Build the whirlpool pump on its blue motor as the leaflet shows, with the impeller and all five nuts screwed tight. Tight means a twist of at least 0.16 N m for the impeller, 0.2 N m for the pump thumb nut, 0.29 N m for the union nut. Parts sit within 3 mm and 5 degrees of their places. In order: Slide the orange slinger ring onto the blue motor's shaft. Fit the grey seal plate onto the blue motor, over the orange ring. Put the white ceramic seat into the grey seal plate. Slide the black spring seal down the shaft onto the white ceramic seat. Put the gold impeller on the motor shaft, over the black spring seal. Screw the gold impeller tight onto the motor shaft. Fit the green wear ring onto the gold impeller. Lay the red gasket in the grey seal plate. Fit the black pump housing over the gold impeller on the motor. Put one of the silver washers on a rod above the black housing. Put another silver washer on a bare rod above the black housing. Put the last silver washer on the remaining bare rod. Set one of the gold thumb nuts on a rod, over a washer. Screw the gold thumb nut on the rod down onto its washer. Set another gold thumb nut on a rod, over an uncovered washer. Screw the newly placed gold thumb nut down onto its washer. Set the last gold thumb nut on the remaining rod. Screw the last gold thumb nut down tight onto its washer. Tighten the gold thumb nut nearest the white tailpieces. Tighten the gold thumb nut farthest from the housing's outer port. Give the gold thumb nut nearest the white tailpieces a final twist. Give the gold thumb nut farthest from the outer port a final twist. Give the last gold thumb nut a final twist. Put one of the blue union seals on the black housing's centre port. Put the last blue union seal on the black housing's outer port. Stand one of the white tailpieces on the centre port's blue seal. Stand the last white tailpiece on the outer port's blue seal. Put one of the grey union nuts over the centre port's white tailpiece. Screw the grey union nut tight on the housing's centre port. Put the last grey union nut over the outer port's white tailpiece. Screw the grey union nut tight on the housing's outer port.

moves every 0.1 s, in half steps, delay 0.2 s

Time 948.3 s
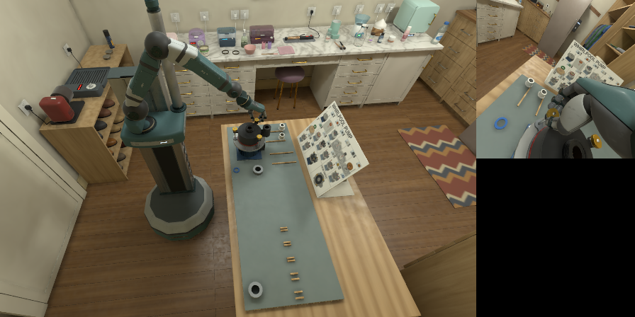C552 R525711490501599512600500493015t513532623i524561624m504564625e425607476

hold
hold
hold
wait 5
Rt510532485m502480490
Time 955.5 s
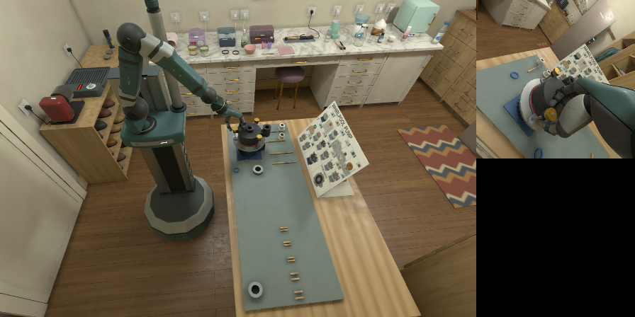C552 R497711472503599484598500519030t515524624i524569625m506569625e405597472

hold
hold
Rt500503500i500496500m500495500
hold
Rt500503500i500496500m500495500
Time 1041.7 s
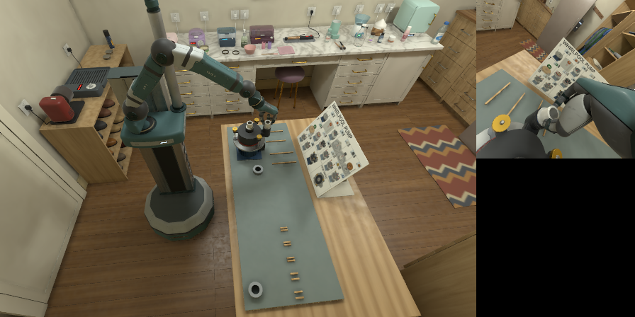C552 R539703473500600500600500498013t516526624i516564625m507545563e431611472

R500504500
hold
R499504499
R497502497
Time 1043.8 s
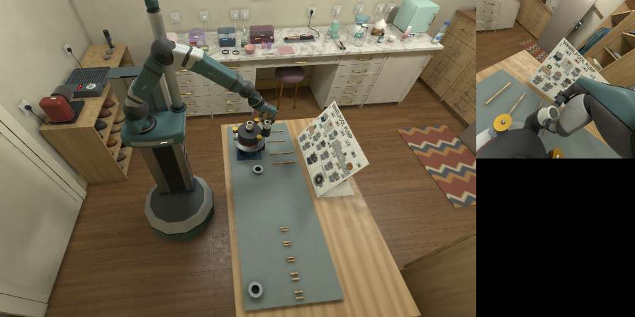C552 R539703474500600500600500498013t516527624i516565625m507545563e431611472

hold
hold
R499504499
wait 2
R497504497
hold
R499504499
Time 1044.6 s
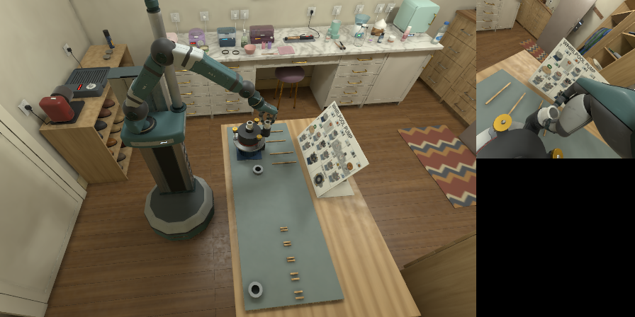C552 R539703474500600500600500498013t516527624i516565625m507545563e431611472

hold
hold
R500500500
hold
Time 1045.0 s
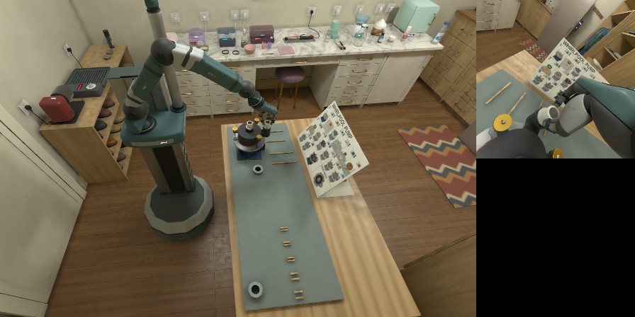C552 R539703474500600500600500498013t516527624i516565625m507545563e431611472

hold
hold
R500500500
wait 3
Rt501518495i502482494
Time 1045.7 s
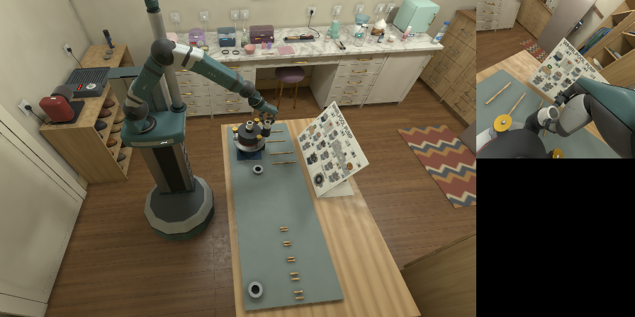C552 R539703474499600500600501498013t516527624i516565625m507545563e431611472

Rt501508498i501492498
Rt500499500i500501500
Rt500497500i500503500
Rt500496500i500504500
Rt500494500i500507500m500499504
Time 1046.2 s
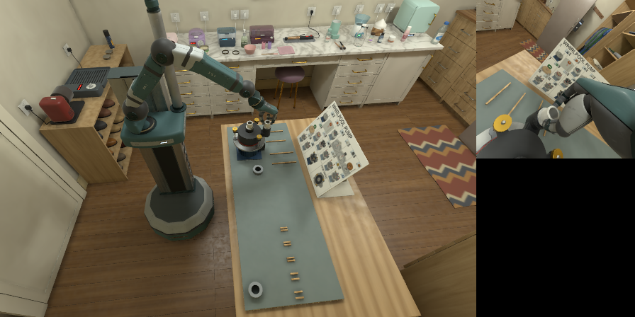C552 R539703474500600500600500498016t516525624i516566626m507545563e431611472

Rt499496500m500498507
Rt499499501i499503500m500498508
Rm499500506
Rm499501505
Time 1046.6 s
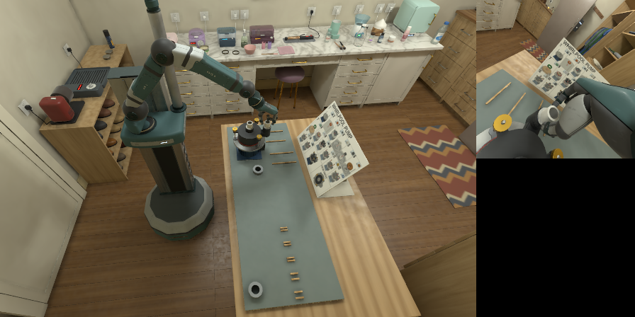C552 R539703474499600500600501498023t516520624i516573626m507543568e431611472

hold
hold
R499482499
R496462496
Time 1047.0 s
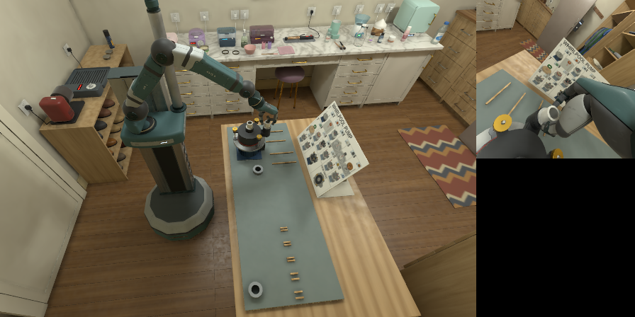C552 R539703474500600500600500498023t515521625i515573626m506544574e431611472

R484444491500502500500
R470434484
R456434478500504500500
R445438471500506500500
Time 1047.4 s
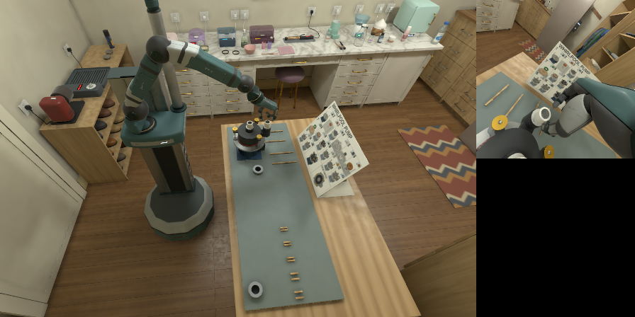C552 R537696473500600500600500498023t515521625i515573626m506544574e427608472

R442444468500508500500
R447450470501506501500
R457460476500506503500
R471472483
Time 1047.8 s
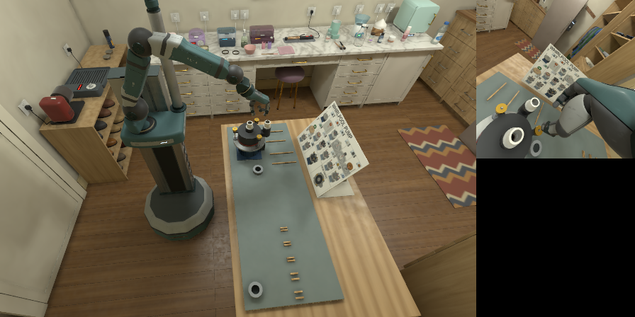C552 R525681466501600500600499493023t515521625i515573626m506544574e414601470

R485486489
R496496496500500500500
hold
hold
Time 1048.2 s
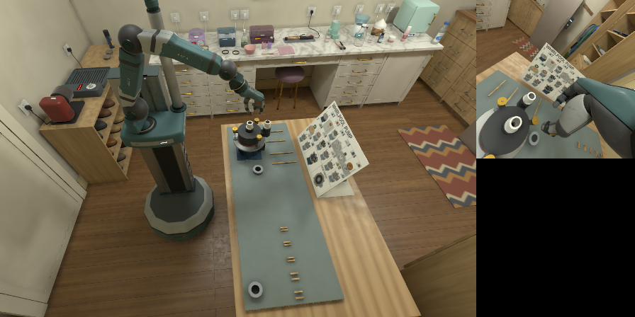C552 R520676463500600500600500491023t515521625i515573626m506544574e406598470

B501500500
B509500500
B523500500
B538500500
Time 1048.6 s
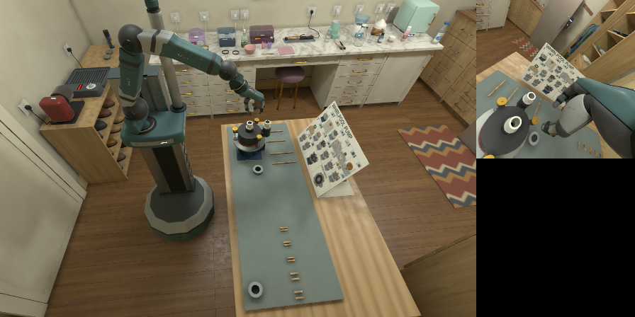C552 R520676463500600500600500491023t515521625i515573626m506544574e406598470

B549500501
B553500501
B550500501
B541500501
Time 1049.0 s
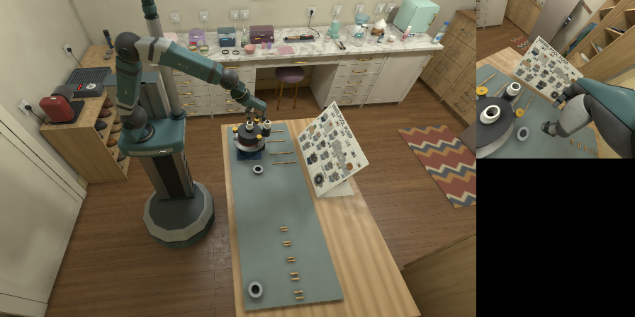C552 R522676445500600500600500491023t515521625i515573626m506544574e408598455

B528500500
B512500500
hold
hold
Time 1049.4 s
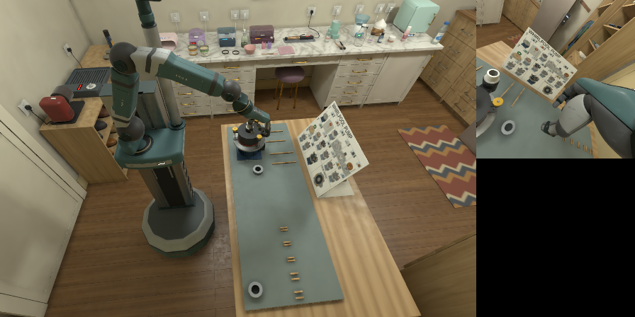C552 R523676430500600500600500491023t515521625i515573626m506544574e410598438

R498510477500504500500t500489500i500510500 B501500500
R497524446500510500500t500487500i500513500
R496536423500516500500
R495542413500518500500
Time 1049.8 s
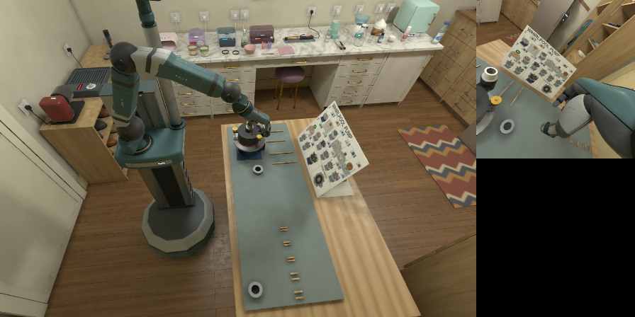C552 R523678427500600500599500489030t515516625i515578626m506544574e410598437

R493546405500520500500
R492548398500520500500
R493548396499518499500
R493546399499518499500
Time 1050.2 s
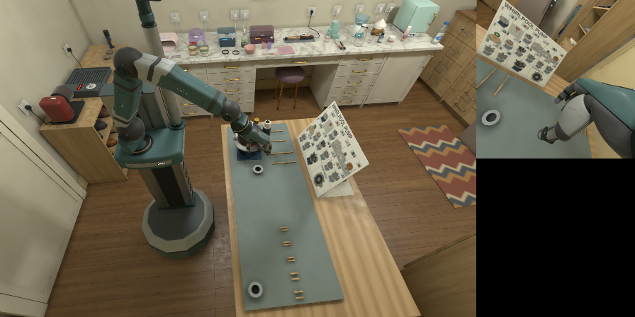C552 R522687409499600501597501475042t515508625i515586626m506544574e414600432

R492546398499518499500
R492546395500518500500
R492548398500518500500
R492548398499516499500
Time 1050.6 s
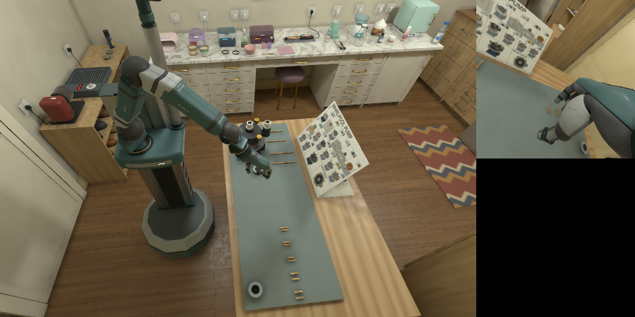C552 R521696390500600500593500463042t515508625i515586626m506544574e420603425

R492546398497516500500
R492546398499516499500
R493546399499516499500
R492546400499514499500
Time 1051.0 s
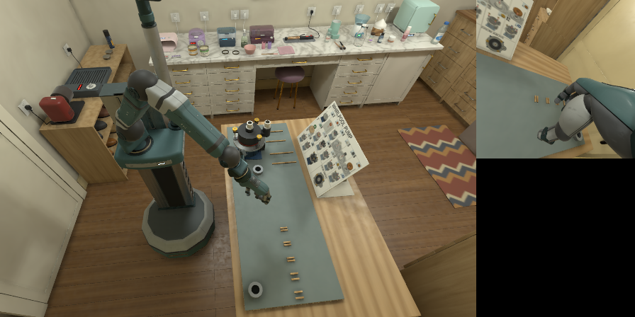C552 R520708366500600500587500450042t515508625i515586626m506544574e427609416

R492546400499514499500
R492548400500514500500
R492548398500514500500
R492546398499514499500
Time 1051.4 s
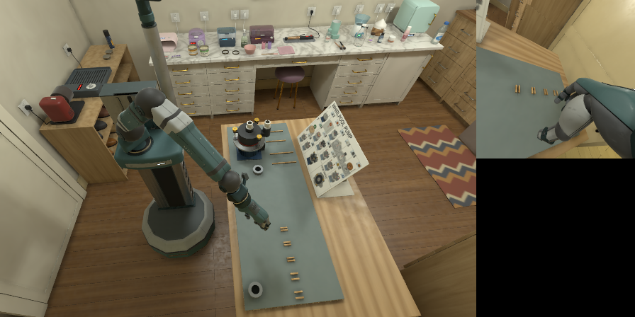C552 R519718344500600500580500441042t515508625i515586626m506544574e432618404

R492546400499512499500
R493546402499512499500
R493546402499512499500
R493546402499510499500
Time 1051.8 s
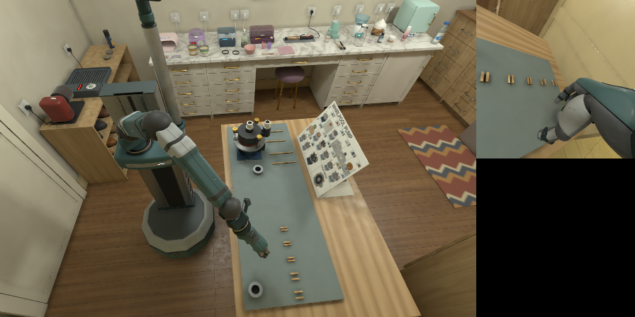C552 R518728323500600501574501433042t515508625i515586626m506544574e436631392

R493546405499510499500
R492542413499508499500
R495532435499506499500
R497520457499504499500
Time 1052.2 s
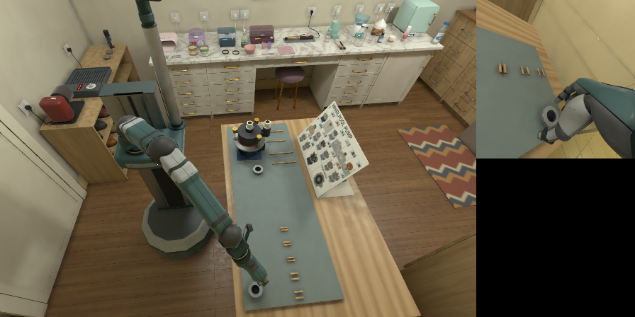C552 R516739302499600501568501427042t515508625i515586626m506544574e439649381

R497508479
hold
R500498497499500499500
hold
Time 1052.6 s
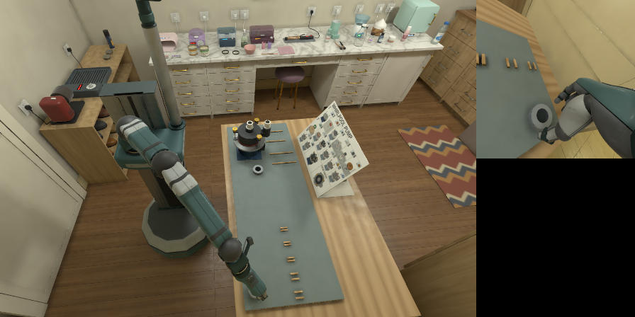C552 R516743294500600500566501425042t515508625i515586626m506544574e439662376

R500500500
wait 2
R505512503
R508526506500498500500
R508532506
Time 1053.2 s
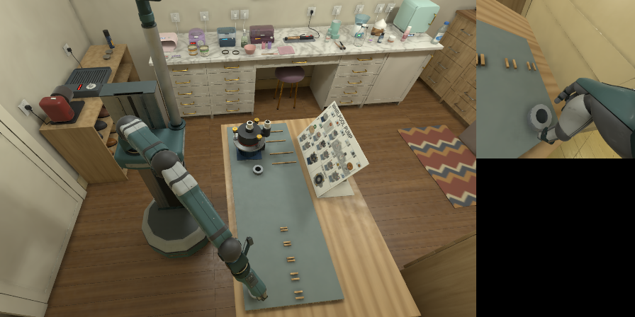C552 R516743294500600500566500425042t515508625i515586626m506544574e439662376

R505530503
R501524501
R500518500
R500508500
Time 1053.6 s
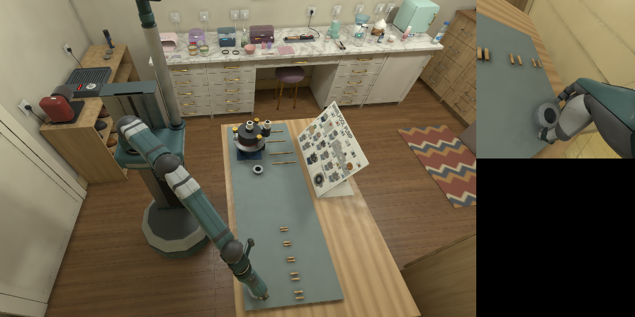C552 R518748295500600500567500426042t515508625i515586626m506544574e440666376

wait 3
Rt500503500i500496500
hold
hold
Rt500502500i500496500
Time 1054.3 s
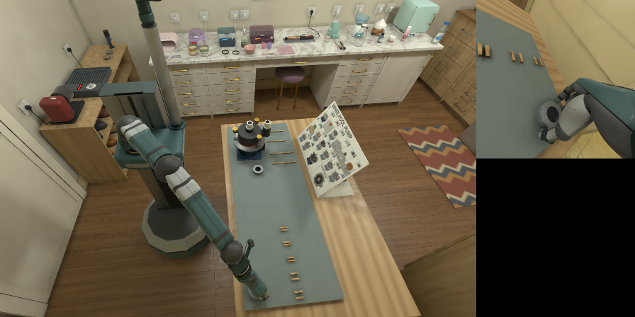C552 R518751295500600500567500426042t515508625i515586626m506544574e440668376

Rt500503500i500496500
Ri500495500
Rt500503500i500495500
Rt500499500i500499500
Rt500504499i500495499m500500499
Rt500510499i501490499m500500497
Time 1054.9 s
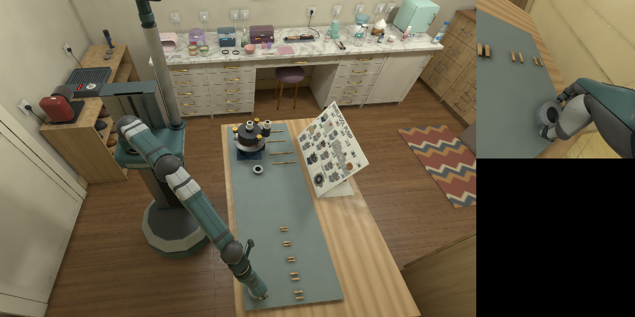C552 R518751295500600500567500426034t515512625i515578626m506544574e440668376

Rt501514498i502487498
Rm500500497
Rt501515498i501486498m501500497
Rm501500497
Rm500500497
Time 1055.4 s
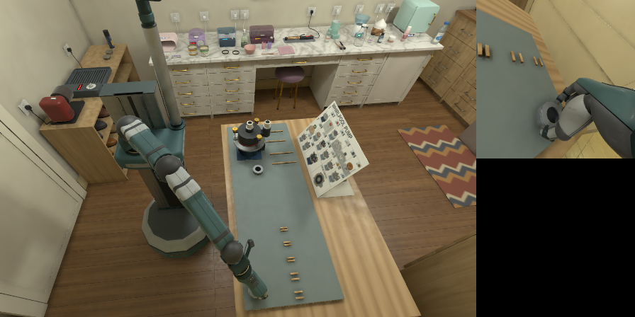C552 R518751295500600500567500426032t515513624i516577625m506544571e440668376

Rm500500497
hold
R500486500m500500497
R500464500
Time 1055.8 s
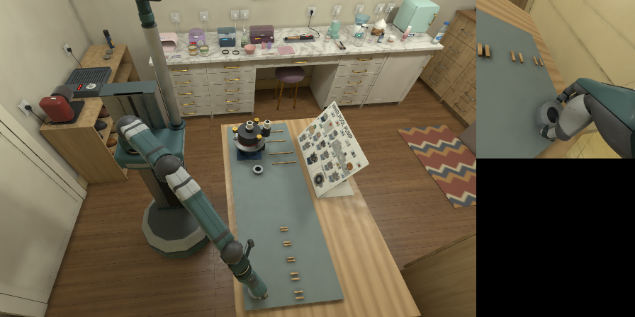C552 R518751295500600500567500426032t515514624i515577626m506544568e440668376

R500448521500498500500
R499448559500494500500m500501498
R498454588500490500500
R497460599501490501500
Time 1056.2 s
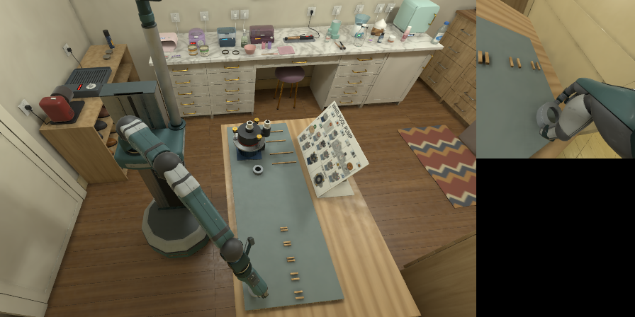C552 R518745297500600500567500426032t515514624i515577626m506544564e440661377

R498464603501490501500
R500468605501488501500
R501468606501488501500
R504468606501486501500
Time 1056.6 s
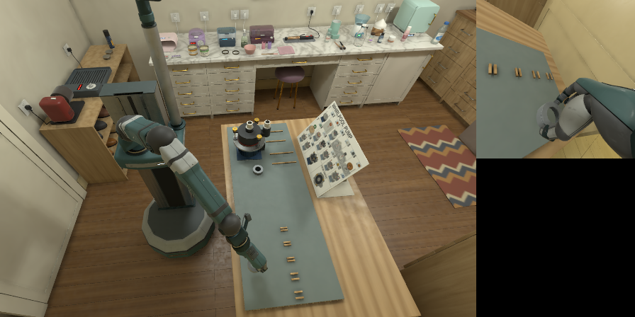C552 R517736317501600499573499431032t515514624i515577626m506545563e438639387

R502468605501486501500
R501468606501486501500
R501468606501486501500
R504468606501486501500
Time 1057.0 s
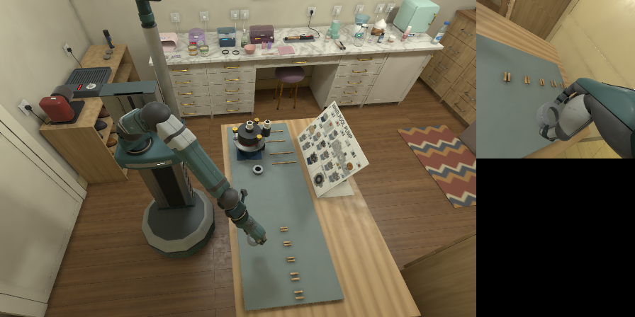C552 R517729340500600499579499439032t515514624i515577626m506545563e435625399

R502470608501484501500
R502470608501484501500
R504468609501482501500
R504466609501482501500
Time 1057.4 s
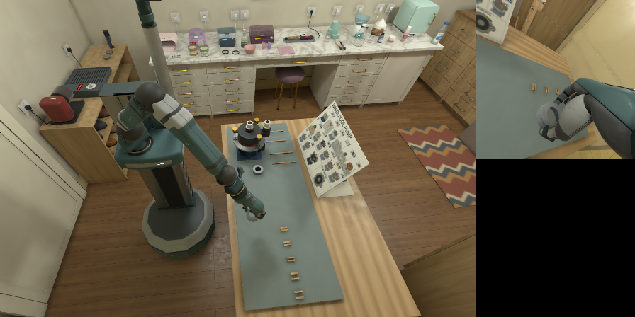C552 R517722362500600499586499448032t515514624i515577626m506545563e431614410

R502468608500482500500
R502468608500482500500
R504468609501480501500
R504468609501480501500
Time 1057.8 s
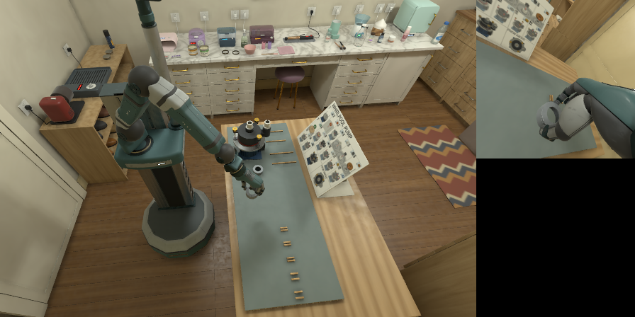C552 R516715385500600499592499460032t515514624i515577626m506545563e425607421

R504468609501480501500
R504468609501480501500
R501468609500478500500
R502468611500478500500
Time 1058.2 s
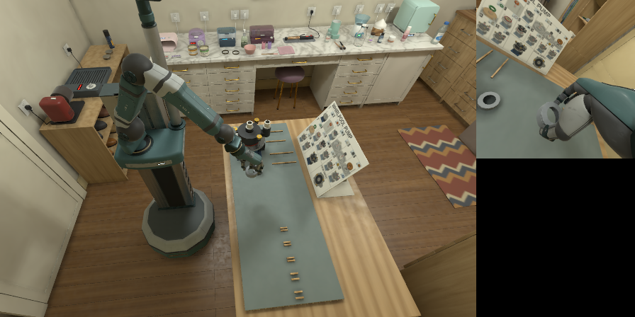C552 R516708407500600499597500475032t515514624i515577626m506545563e420602429

R502468611503478500500
R502468611503478500500
R501468612501478501500
R502466611501478501500
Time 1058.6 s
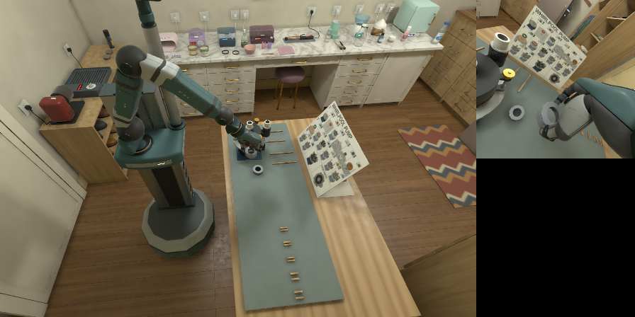C552 R516701430500600499600500491032t515514624i515577626m506545563e414599436

R502468611500478500500
R501470612501478499500
R501474609501478499500
R501482603501480501500
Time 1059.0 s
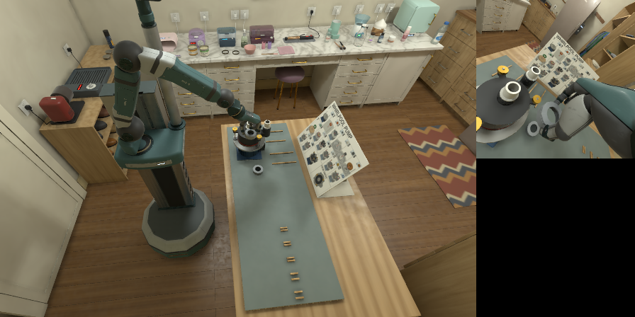C552 R516694452500600499600500508032t515514624i515577626m506545563e411598441

R501500579501486501500
R500520543
R499524514501498499500
R498514504
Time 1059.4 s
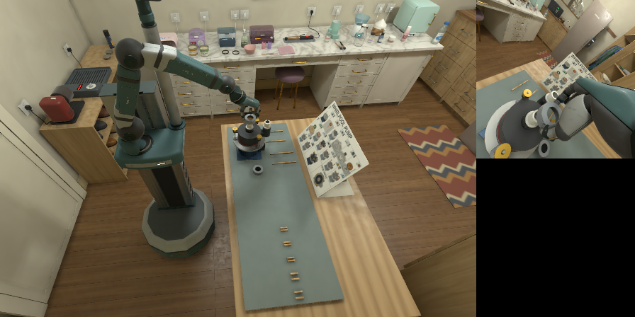C552 R516691472500600499598501522032t515514624i515577626m506545563e412599445

hold
hold
hold
hold
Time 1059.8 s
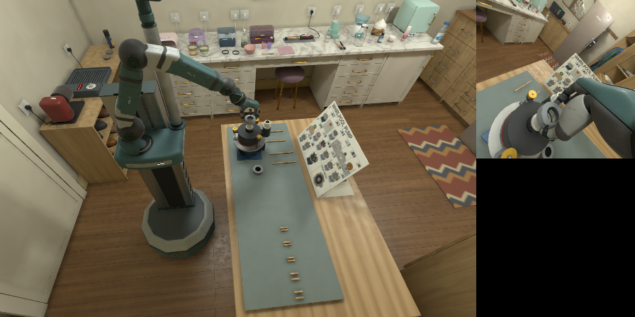C552 R516695474500600500597500522032t515514624i515577626m506545563e414599446

hold
hold
R499502499
R499506499
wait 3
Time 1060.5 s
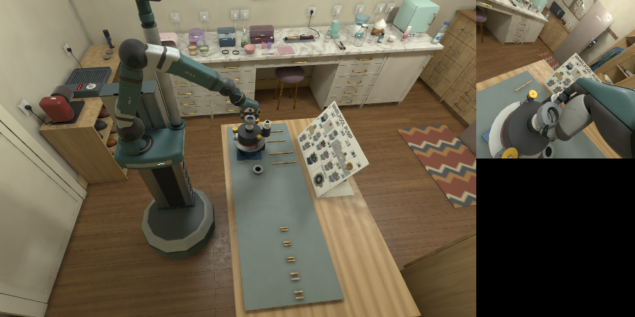C552 R516695473500600500597500522032t515514624i515577626m506545563e414600446

R500502500
R500506500
R500508500
R500510500
R497510500
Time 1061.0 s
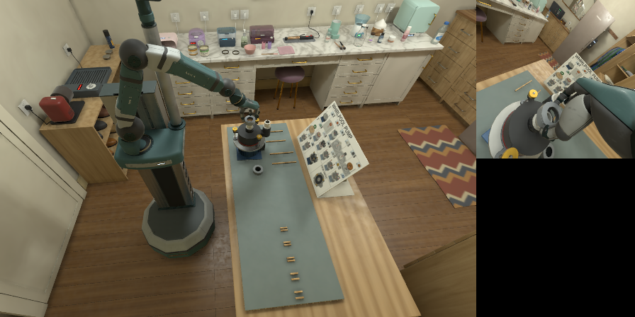C552 R516696474500600500597500522032t515514624i515577626m506545563e414600446

R497510500
R500508500
R500510500
R500510500
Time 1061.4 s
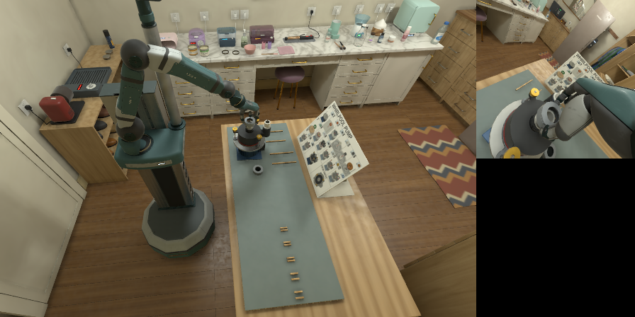C552 R516698474500600500597500522032t515514624i515577626m506545563e415600446

R500510500
R499510499
R499510499
R500510500
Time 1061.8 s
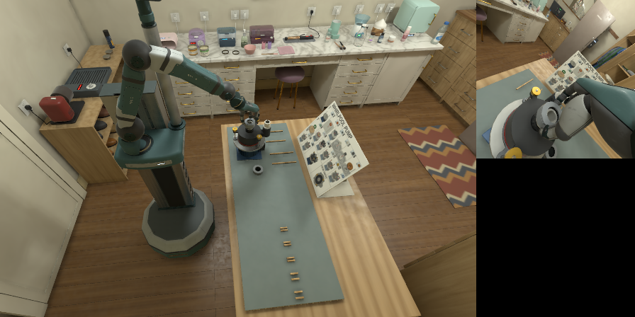C552 R516701474500600500597500522032t515514624i515577626m506545563e416601447

R500510500
R500510500
R500508500
R500508500
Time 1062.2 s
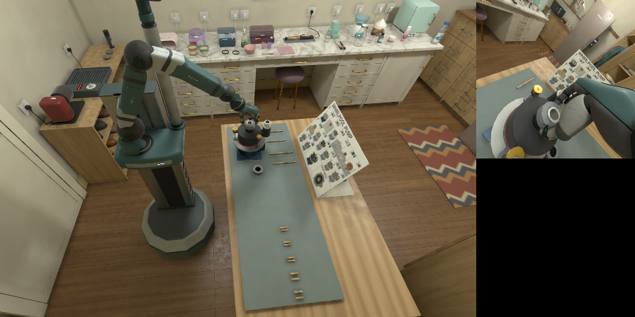C552 R516703473500600500597500522032t515514624i515577626m506545563e417601447

R500510500
R500508500
hold
hold
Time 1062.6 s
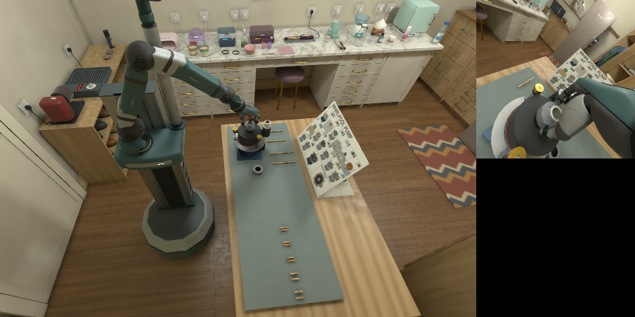C552 R516705474500600500597500522032t515514624i515577626m506545563e419602447

Rt501512499i501488499m500500501
Rt500501500i501500500m500500502
Rt499495500i500505500
Rt495496500i505504500m500500503
Rt487499500i513500500
Rt481505500i519495500m500500502
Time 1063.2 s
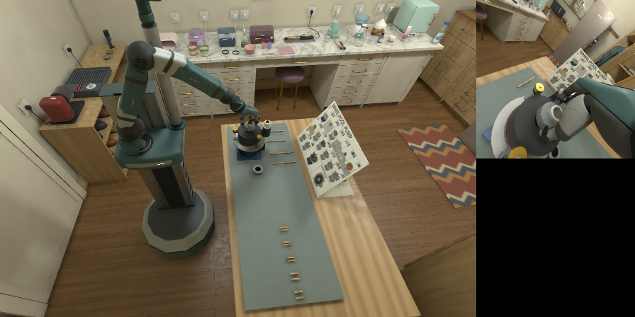C552 R516706473500600500597500522036t515511624i515580626m506545565e419602447

Rt482508499i518492499m500500502
Rt490510500i509491500
Rt500512501i499489499
Rt507515500i493486498m500500501
